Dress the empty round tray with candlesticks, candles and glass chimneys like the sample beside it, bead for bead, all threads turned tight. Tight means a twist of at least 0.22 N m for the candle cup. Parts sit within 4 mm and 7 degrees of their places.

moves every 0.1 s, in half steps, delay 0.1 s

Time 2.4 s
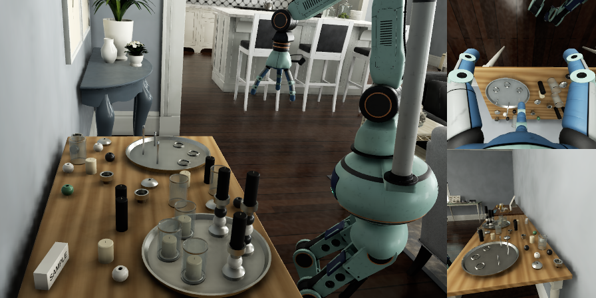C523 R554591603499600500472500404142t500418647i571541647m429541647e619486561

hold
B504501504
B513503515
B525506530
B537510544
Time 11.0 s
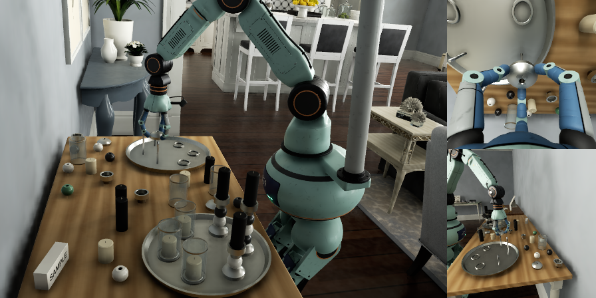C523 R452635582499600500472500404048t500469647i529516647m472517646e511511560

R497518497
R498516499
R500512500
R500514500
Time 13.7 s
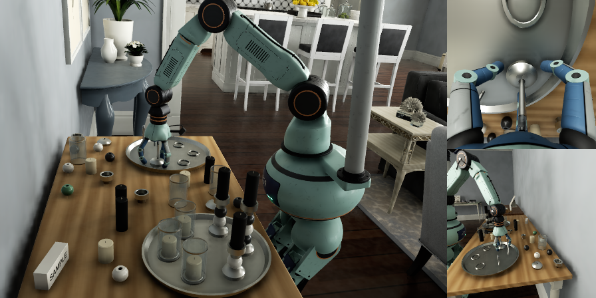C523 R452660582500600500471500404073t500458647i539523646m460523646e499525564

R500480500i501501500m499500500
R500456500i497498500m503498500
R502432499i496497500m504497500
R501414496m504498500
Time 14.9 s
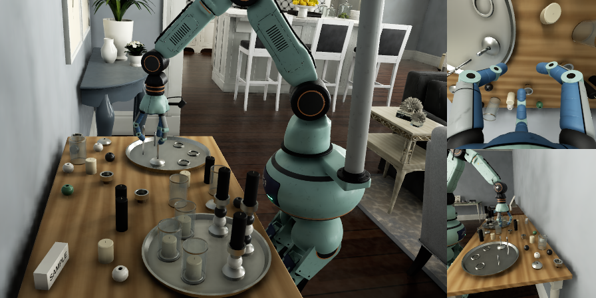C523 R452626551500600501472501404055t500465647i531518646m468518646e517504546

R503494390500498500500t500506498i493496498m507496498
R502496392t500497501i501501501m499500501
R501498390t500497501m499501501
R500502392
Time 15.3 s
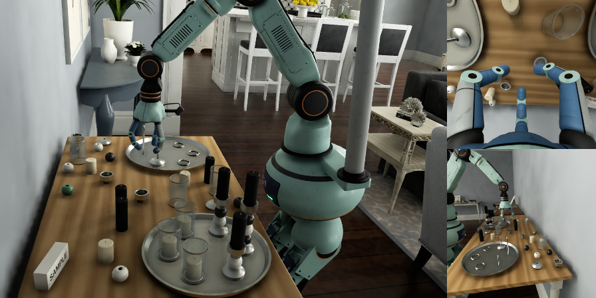C523 R453625527500600501472501404051t500466647i529517646m471517646e518504536

R500504392
R501506390
R502508388
R502510392
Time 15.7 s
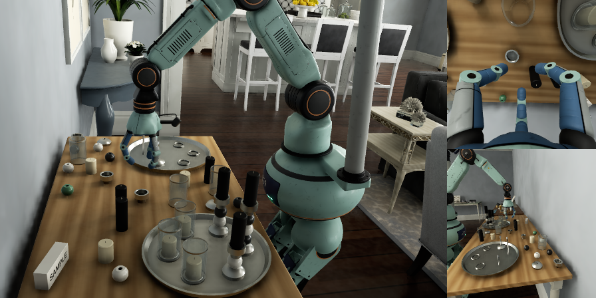C523 R453626502500600501472501404053t500465647i530517647m470517646e516507526

R501512390
R500514392
R501516390
R502518392
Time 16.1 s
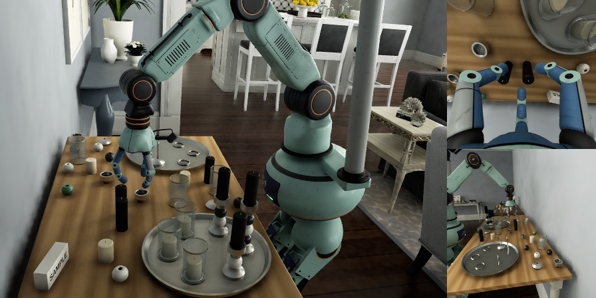C523 R454629478500600501472501404053t500465647i530517647m470518646e514514514

R500520394
R500524392
R500528392
R500530392498498501500
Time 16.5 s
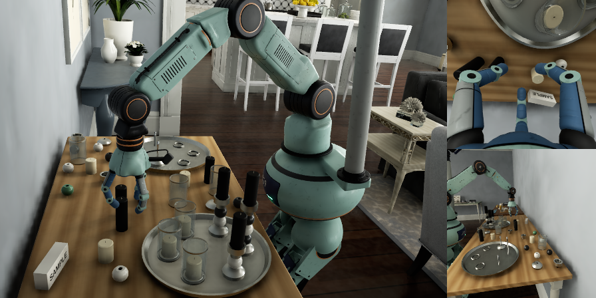C523 R454634455501600501472501404053t500465647i530517647m470518646e511525501

R502536394
R501542404
R500548421
R501550440
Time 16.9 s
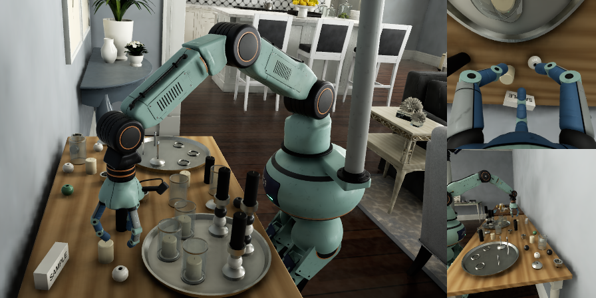C523 R455643434500600501473501404053t500465647i530517647m470518646e509541489

R499544466
R499534489
R498518499
hold
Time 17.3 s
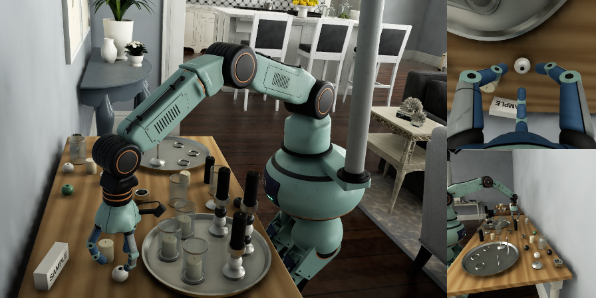C523 R455650429500600500473500404053t500465647i530517647m470518646e509548485

R500500500
hold
R502502501
R504516499
R505532497
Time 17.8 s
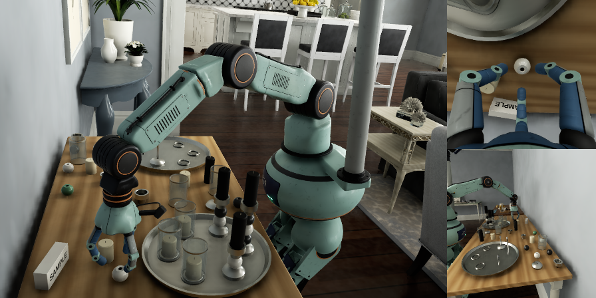C523 R455651429500600500473500404053t500465647i530517647m470518646e509549485

R505538497
R502534499t500506500i494497500m505497500
R500524500t500512500i489494500m510494500
R498512499t500512500i489494500m510494500
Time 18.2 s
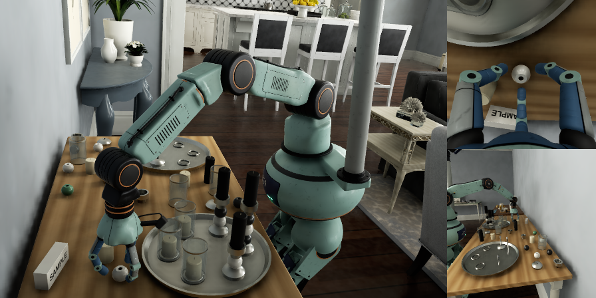C523 R456659429500600500473500404048t500468647i528516647m472517646e508553484

R500506500t500512500i489493500m510494500
Rt500501499i498499499m501499499
Rt500503498i496497497m504497497
Rt500506496i492495494m509495495
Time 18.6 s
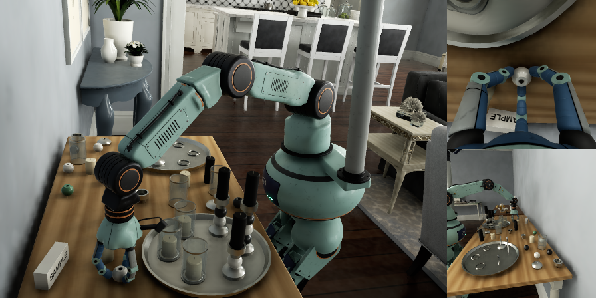C523 R456660429500600500473500404032t500476647i520512647m478513647e508553484

Ri492495496m509495496
Rm508496497
R500496500
R499488502
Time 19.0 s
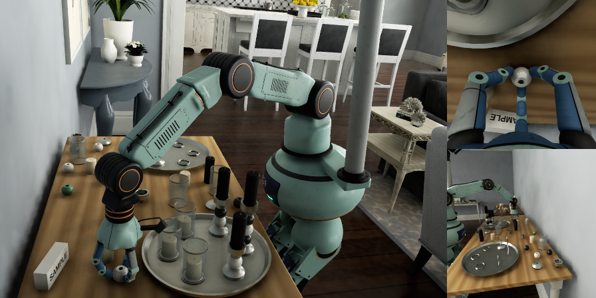C523 R456660429500600500473500404030t500477646i519511646m480512646e508553484

R501476504m507495497
R502458515
R504444530
R506440558
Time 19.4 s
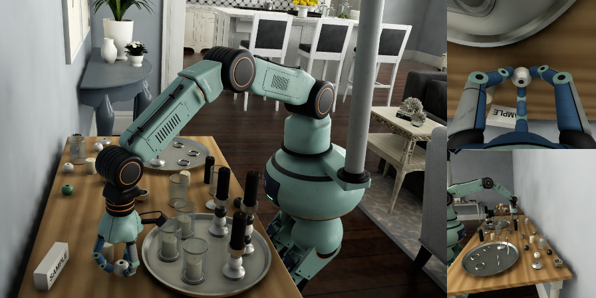C523 R456653431500600500473500404030t500477646i519511646m479512646e509545487

R507444581500502500500t500507497i491495496m509495496
R510452595t500508497i490494496m510494496
R512460601t500509496i489493495m512493495
R511468603
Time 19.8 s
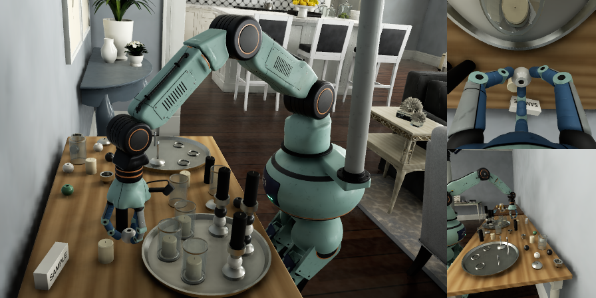C523 R458642449499600499472499404030t500477646i519511646m480512646e511526499

R511472603m511493495
R511474603
R511476605
R508480607
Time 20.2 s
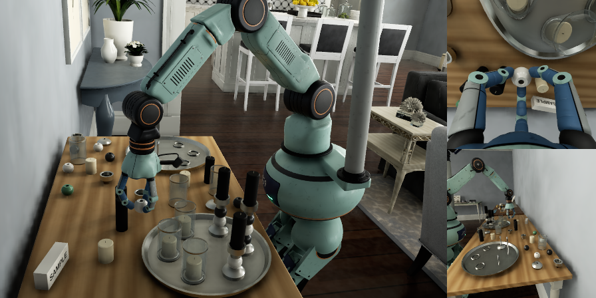C523 R460636472499600499472499404029t500478646i519511646m480512646e515514512

R507482604
R507484604
R506486606
R503488605
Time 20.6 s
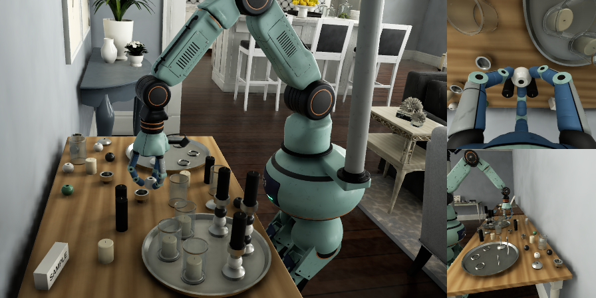C523 R462632495499600499472499404029t500478646i519511646m480512646e518506524

R498488606
R496488605
R492490606
R488492605
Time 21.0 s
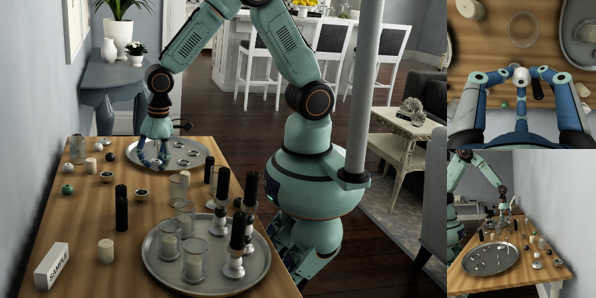C523 R461629519499600499472499404029t500478646i519511646m480512646e520503534

R486494604
R484496606
R480498603
R478498604502502501500
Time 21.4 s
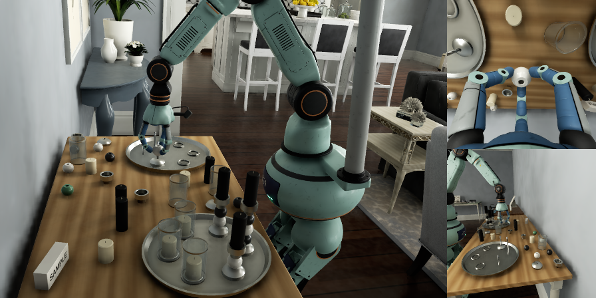C523 R458628542499600499472499404029t500478646i519511646m480512646e519503543

R475500605
R476502603
R475504599
R478504589
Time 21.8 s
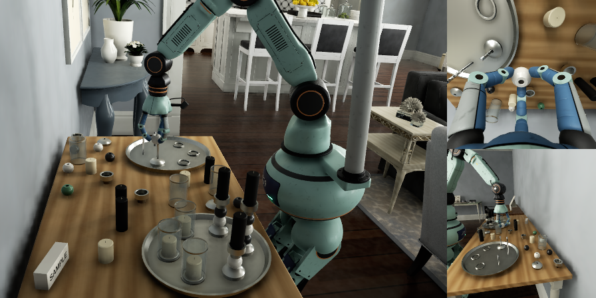C523 R453628565499600500472499404029t500478646i519511646m480512646e515506553

R482506576
R487508552
R490510533
R496506515
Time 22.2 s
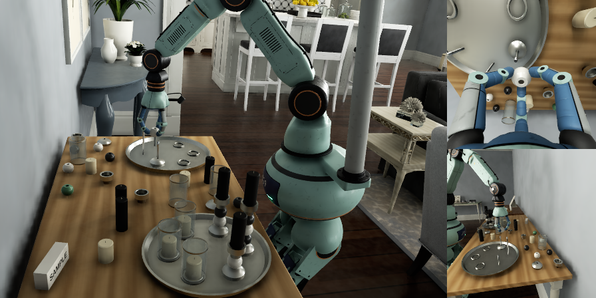C523 R449630580499600500472500404029t500478646i519511646m480512646e511510559

Rt500507497i491495496m509494496
Rt500505498i493496497m507495497
hold
R502502501t500506498m507496497
